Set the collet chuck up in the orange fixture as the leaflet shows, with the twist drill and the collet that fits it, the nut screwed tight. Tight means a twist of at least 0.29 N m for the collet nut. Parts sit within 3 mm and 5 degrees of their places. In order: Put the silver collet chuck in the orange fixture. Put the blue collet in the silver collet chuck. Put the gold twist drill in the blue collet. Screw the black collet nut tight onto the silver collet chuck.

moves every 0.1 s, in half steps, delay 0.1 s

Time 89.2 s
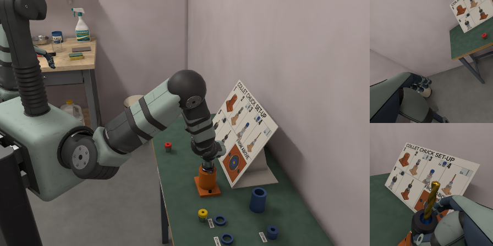C531 R524685502477582553592501538043t512511605i520567605m505566605r491536547e503587431 L359632570499600501437500422080t513510603i518411604m503411605r489410602e376562504

R491500503500558500500
R491500503500556500500
R491498506500556500500
R491498506501556499500
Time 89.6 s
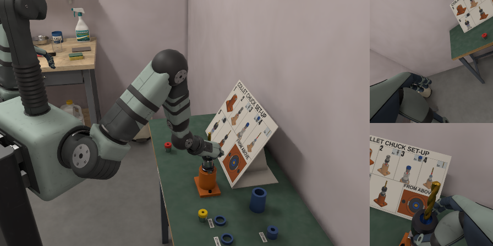C531 R523685501504583556600501491043t512510605i520566606m505566605r491536547e488581455 L359632570499600501437500422080t513510603i518411604m503411605r489410602e376562504

R490500507503564500500
R490500507503578500500
R490498507501580499500
R491500506500560500500
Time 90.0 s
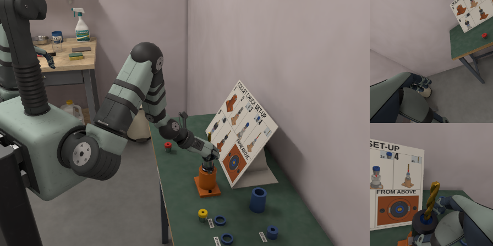C531 R523685502533582547582500443043t511511604i520567606m505566605r491536547e473586474 L358632570500600501437500422080t513510603i518411604m503411605r489410602e376562504

R494500506501542501500t505522496
R494500503501534501500
R494500503500532500500
R494500503500532500500
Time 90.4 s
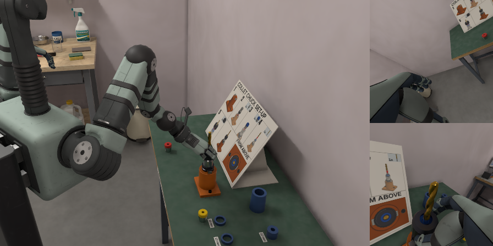C531 R523685502543582537566500425043t511511604i520567606m505566605r491536547e470588478 L359632570499600501437500422080t513510603i518411604m503411605r489410602e376562504

R494500506501542501500
R494500506501566501500
R494500506501572501500t506522496
R494500506501550501500
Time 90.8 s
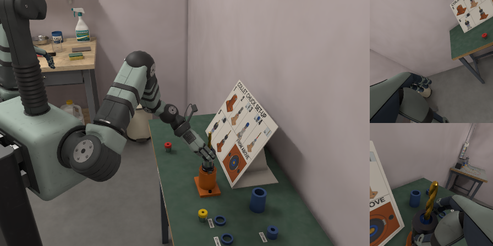C531 R522685502555582515527500404043t512511604i520567606m505567605r491536547e469597485 L358632570500600500437500422080t513510603i518411604m503411605r489410602e376562504

R494500503501528501500
R497500500500518500500
R497500500500516500500
R496500501501516501500
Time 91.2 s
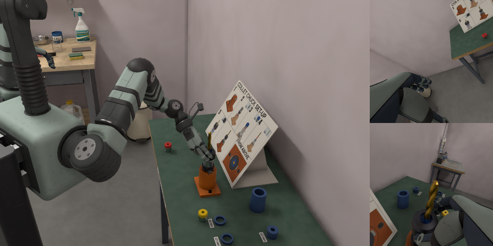C531 R522685502557582505510499401043t513511605i520567606m505567605r491536547e468602488 L358632570500600501437500422080t513510603i518411604m503411605r489410602e376562504

R497500500501514501500
hold
R497498500
hold
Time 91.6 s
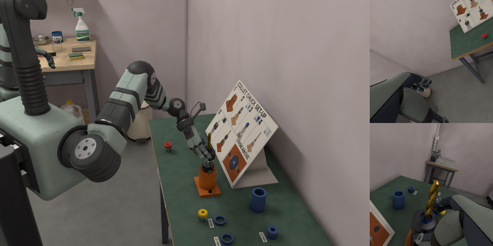C531 R522685503557582502504499400043t513511605i520568606m505567605r491536547e468604489 L359632570500600500437500422080t513510603i518411604m503411605r489410602e376562504

hold
hold
R499498499501496499500t502513498i499493499m500494498
R499498499501490499500t500502500i500499500m500499500
R497498497501476501500t500499500i500501500m500501500
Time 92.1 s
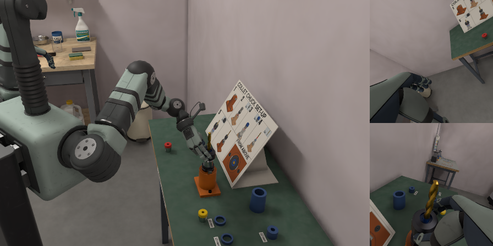C531 R522685503557582503506499400044t513511605i520568606m505567605r491536547e468604489 L359632570500600500437500422080t513510603i518411604m503411605r489410602e376562504

R499498496501460501500
R503500492500438500500t500499500e519452465
R506500492500418500500t500498500i501500500m500501500e527446454
R507500493500406500500t500495500i500503500m500503500
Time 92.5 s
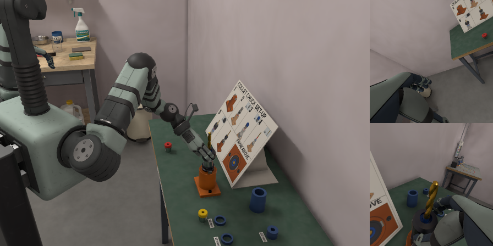C531 R522685502552582523541499409048t513510605i520570606m505570606r491536547e470596484 L358632570500600500437500422080t513510603i518411604m503411605r489410602e376562504

R507500493500404500500t500494500i500506500m500506500r500499503
R506500494500408500500r500499504
R506500494501412501500t499498500i499501500m500502500r500499504
R509500494501424501500r500499505
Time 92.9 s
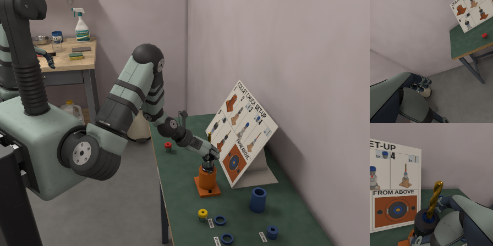C531 R522686503525583551590500456058t513504605i520576606m505575606r491535550e476586472 L358632570500600500437500422080t513510603i518411604m503411605r489410602e376562504

R510498493500436500500m500499500
R510498496500442500500i500499500r500499503
R509498497500444500500
R507498499501444499500
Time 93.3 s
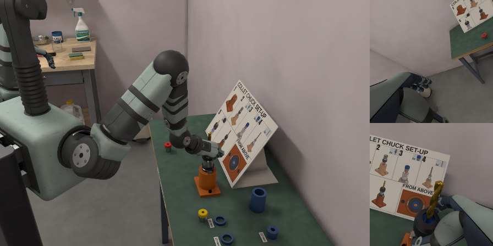C531 R523685502495582556600501507057t512504605i520574606m505574606r491534555e496583444 L359632570500600500437500422080t513510603i518411604m503411605r489410602e376562504

R507498499501442499500
R508500500500436500500
R508500503500424500500
R507498504501410501500
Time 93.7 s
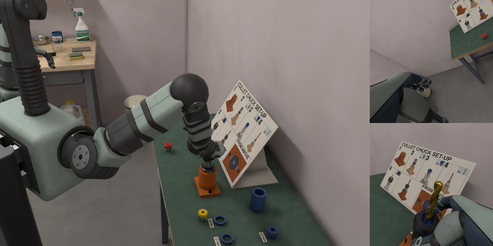C531 R523685502474582551589501545057t512504605i520574606m505574606r491534555e504589428 L359632570500600501437500422080t513510603i518411604m503411605r489410602e376562504

R507498504500404500500
R507498504500404500500
R503498506500404500500
R501498507500404500500
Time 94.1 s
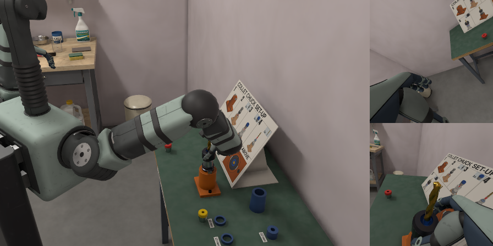C531 R524685503447582523539500592057t512504605i520574606m505574606r491534555e510598426 L359632570499600501437500422080t513510603i518411604m503411605r489410602e376562504

R497498508500404500500
R494500506499410501500
R496500501499428499500
R496498499499450499500
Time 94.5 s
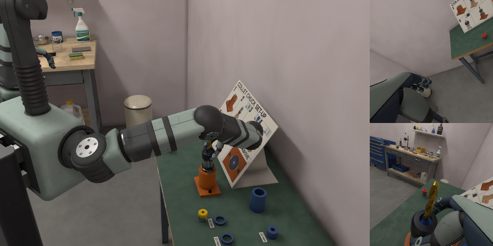C531 R524685504446582481467500594057t512504605i520574606m505574606r491534555e516619442 L359632570499600500437500422080t513510603i518411604m503411605r489410602e376562504

R496496496500474500500
hold
R497498497
hold
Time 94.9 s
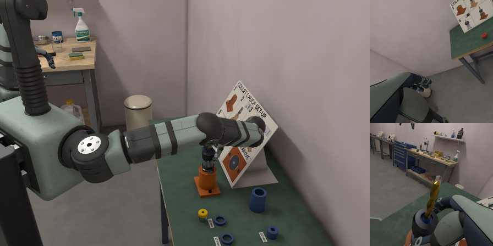C531 R524685503448582475456500590057t512504605i520574606m505574606r491534555e516623444 L359632570500600501437500422080t513510603i518411604m503411605r489410602e376562504

Rt500501500i500499500m500498500
Rt500505500i500496500m500494500
Rt500508500i500492500m500495500
Rt500509500i500495500m500495500
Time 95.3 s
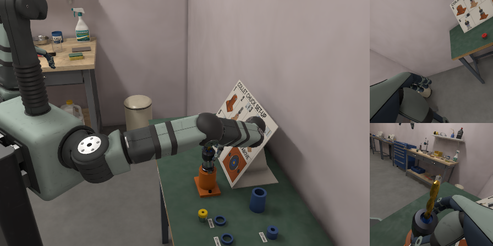C531 R524685503448582475456500590052t513507605i520572606m505571606r491534555e516623444 L359632570499600501437500422080t513510603i518411604m503411605r489410602e376562504

Rt500504500i500496500m500495500
Ri500498500m500498500
Rt501510499i500494500m500495499r500500499
Rt502518497i499490499m500492498r500500497
R497498497500502500500t502520496m500491497
R496498499500508500500t502521496i499488498m500489497
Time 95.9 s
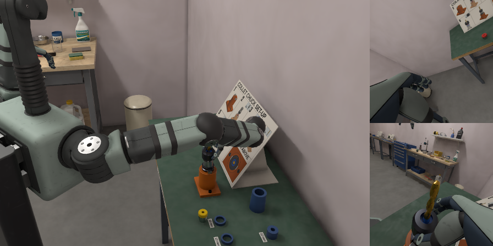C531 R524685503448582475457500590044t512511604i520568606m505567605r491534553e516623444 L359632570499600501437500422080t513510603i518411604m503411605r489410602e376562504

R496498499500518500500r500500498
R497498497500534500500r500500498
R499498496500550500500m500490498r500500498
R499496493500570500500t502522496r500501498
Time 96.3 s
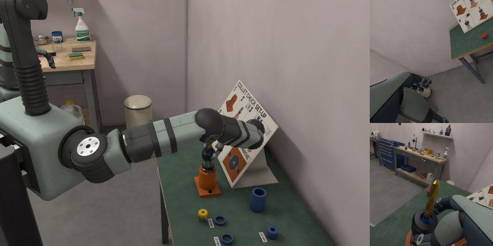C531 R524685503443582488479500598043t512511604i520566605m505566605r491534550e516615440 L359632570499600501437500422080t513510603i518411604m503411605r489410602e376562504

R497498491501586499500e482416439
R497498491501592499500r500501498
R494498491501592499500
R493500493500594500500
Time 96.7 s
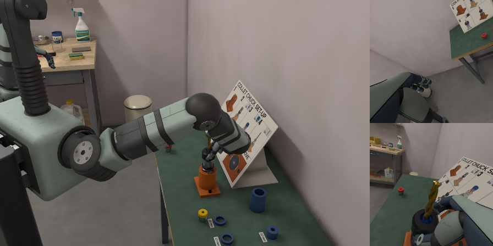C531 R524685503446582520536500593043t512510604i520566605m505566605r491535549e512602430 L359632570499600501437500422080t513510603i518411604m503411605r489410602e376562504

R492500494500592500500t503522496r500501499
R490500496500592500500
R489500497499590499500
R490498499499576499500e468464565
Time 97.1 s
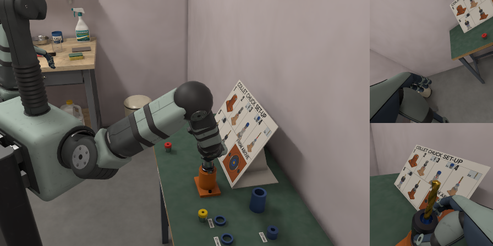C531 R524685502471582550587501549043t512511604i520567605m505566605r491536547e506591424 L359632570499600501437500422080t513510603i518411604m503411605r489410602e376562504

R490498501500564500500e464472580
R491498503501558499500e451474604
R491498503501556499500e436478625
R490498504501556501500e424490631
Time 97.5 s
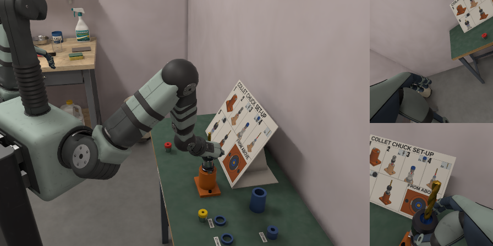C531 R523686501500582557600501499043t512511604i520567605m505566605r491536547e495583447 L359632570499600501437500422080t513510603i518411604m503411605r489410602e376562504

R491498506501556501500e421502620
R490498507500566500500e419516611
R490498507501580499500
R490498507501576499500
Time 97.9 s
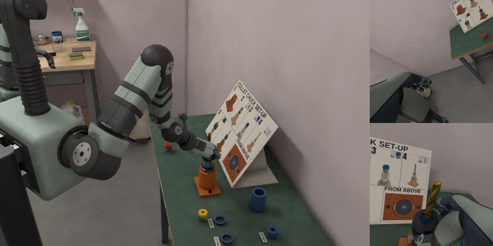C531 R523686502522583552592501460043t511511604i520567605m505566605r491536547e483584465 L359632570499600501437500422080t513510603i518411604m503411605r489410602e376562504

R491498506501558499500
R494500503500540500500t506522496
R494500503500534500500
R493500501501532501500
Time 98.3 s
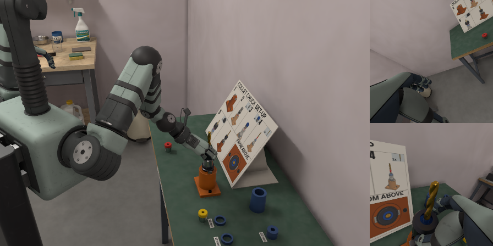C531 R523685502541582539569500428043t511511604i520567605m505567605r491536547e474589476 L358632571499600500437500422080t513510603i518411604m503411605r489410602e376562504

R494500503501532501500
R496500504500546500500
R494498506500570500500
R493500507501570501500
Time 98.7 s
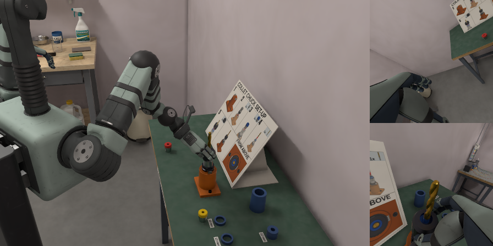C531 R523686502552582524543499410043t512511604i520567605m505566605r491536547e472593481 L358632570500600501437500422080t513510603i518411604m503411605r489410602e376562504

R493500504501546501500
R496498501501524501500
R497498500501516501500
R496500499500516500500
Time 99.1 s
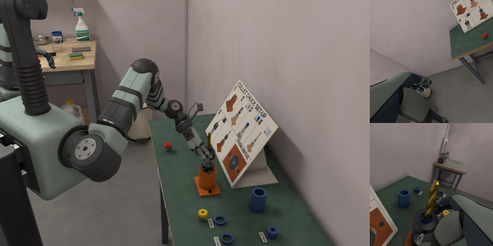C531 R522686503556582508514500401043t512511604i520567605m505567605r491536547e471601486 L359632570499600500437500422080t513510603i518411604m503411605r489410602e376562504

R496498501500516500500
R496498501500512500500e487514510
hold
hold
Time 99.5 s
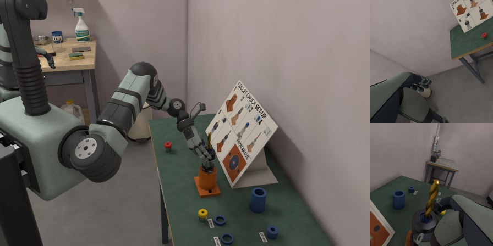C531 R522686503557582501504499400043t513511604i520567605m505567605r491536547e469605489 L359632570500600500437500422080t513510603i518411604m503411605r489410602e376562504

hold
hold
R497498500503496500500t502511499i499494499m500495499
R499498499503490500500t500499500i500499500m500499500
R499498496500476500500i500501500m500501500
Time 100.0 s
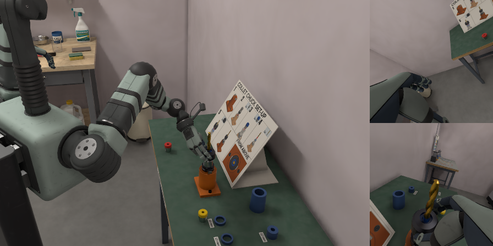C531 R522686503557582502505500400044t514511605i520568605m505567605r491536547e469604489 L359632570500600500437500422080t513510603i518411604m503411605r489410602e376562504

R500498494500460500500t500499500
R503498494500436500500t500499500m500501500
R504500493500416500500i500501500m500501500
R506500492500406500500t500495500i500504500m500504500
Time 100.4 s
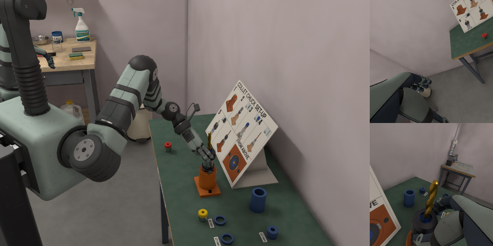C531 R522685503552582523541499409048t514509605i520570605m505570605r491536547e471593481 L358632570500600500437500422080t513510603i518411604m503411605r489410602e376562504

R507500493501406501500t499495500i500505500m500505500r500499504
R507500493501408501500m500505500
R509500494500412500500i500501500m500501500r500499505
R509498494500422500500i500499500r500499504e568474416
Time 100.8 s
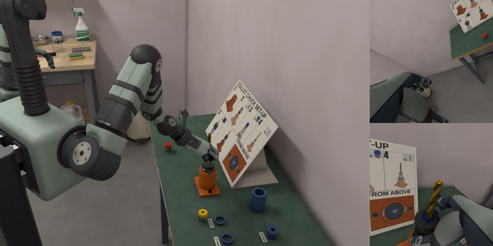C531 R522686502529582549586500449057t513505605i520575605m505575606r491535550e476586472 L358632570500600500437500422080t513510603i518411604m503411605r489410602e376562504

R509498494500436500500r500499504
R507498496501444499500
R507500496500444500500
R509498497500442500500
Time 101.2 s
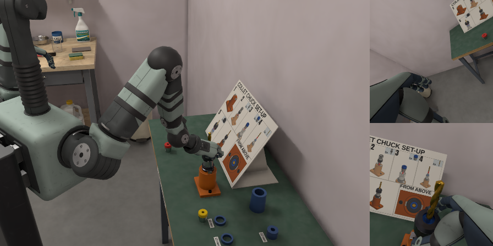C531 R523686502501582557600501496057t513504605i520574605m505574606r491534555e491582453 L359632570500600500437500422080t513510603i518411604m503411605r489410602e376562504

R507498499500440500500
R508498500500438500500
R508498503500424500500
R507498504500410500500
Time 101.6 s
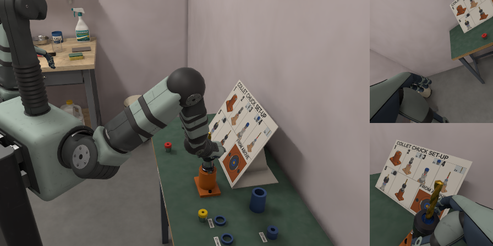C531 R523686502477582552592501539057t513504605i520574605m505574606r491534555e503587431 L359632570500600501437500422080t513510603i518411604m503411605r489410602e376562504

R507500504500404500500
R506500506500402500500
R503500506500404500500
R500498506500406500500
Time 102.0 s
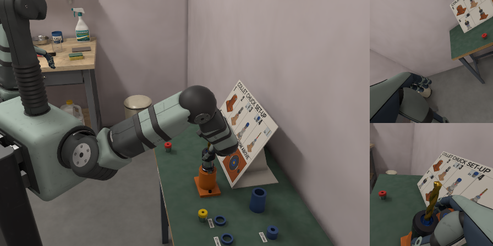C531 R524685503449582526547500589057t513504605i520574605m505574606r491534555e510597428 L359632570500600501437500422080t513510603i518411604m503411605r489410602e376562504

R496498507500406500500
R494498506499410501500
R497498503499428501500
R497498500500448500500
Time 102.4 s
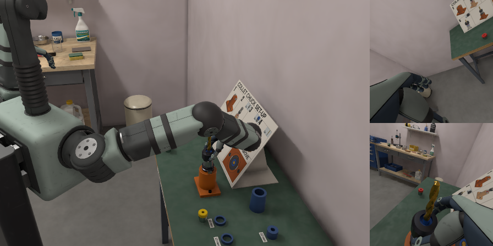C531 R524685504445582484472500596057t513504605i520574605m505574606r491534555e516620442 L359632570499600501437500422080t513510603i518411604m503411605r489410602e376562504

R497498497500474500500
hold
hold
R496496499500500500500
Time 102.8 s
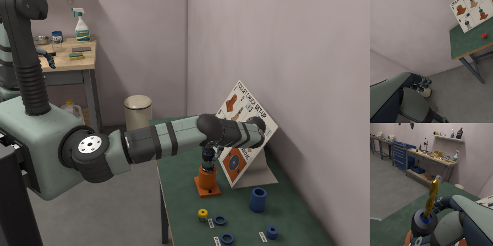C531 R524685503448582475457500590057t513504605i520574605m505574606r491534555e516624445 L359632570499600501437500422080t513510603i518411604m503411605r489410602e376562504

hold
Rt500502500i500498500m500498500
Rt500505500i500495500m500494500
Rt500508500i500491500m500491500
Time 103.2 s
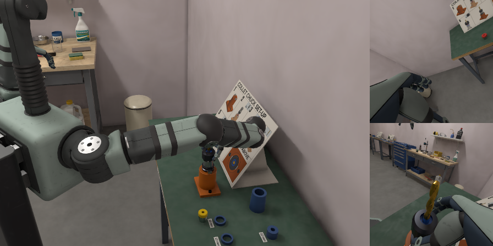C531 R524685504448582475457500590056t513505605i520573605m505573606r491534555e516624445 L359632570499600501437500422080t513510603i518411604m503411605r489410602e376562504

Rt500511500i500490500m500490500
Rt500511500i500489500m500495500
Rt501508499i499496499m500496498
Rt502524495i498489498m500488496r500500498
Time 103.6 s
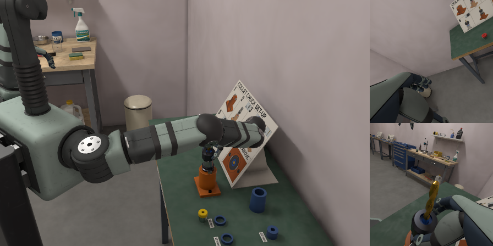C531 R524685504448582475457500590044t513510605i520567606m505567605r491534555e516624445 L359632570499600500437500422080t513510603i518411604m503411605r489410602e376562504

Rt504539487i498481495m500481493
Rt504541485i498479495m500480493r500500497
R497498497500508500500t505542484i498477494m499478492
R497498497500518500500r500500498
R496498496500534500500r500500498
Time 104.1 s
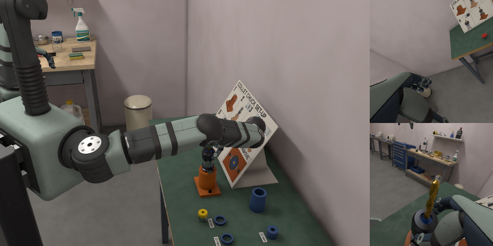C531 R524685503447581477460500592042t512512605i521567605m505566605r491534552e516622443 L359632570499600501437500422080t513510603i518411604m503411605r489410602e376562504

R497498494501548499500m500478493r500500498
R497498494501562499500
R497500494500568500500r500501498
R496500493500566500500
